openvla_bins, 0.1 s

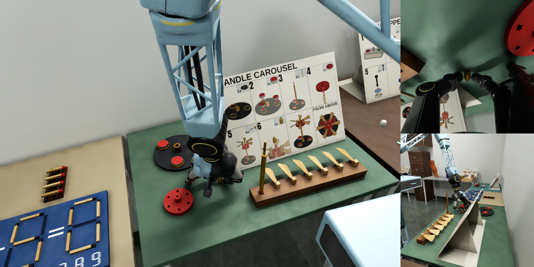R 60 137 801, 16 50 85, -95 -16 27, 18, tips 0 -22 175, 30 94 177, 0 19 178, -30 96 176. Camera 653, -10 -76 -64

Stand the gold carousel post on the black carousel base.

127 122 123 128 128 128 35 128 128 128 128 139 122 128 128 128 128 139 122
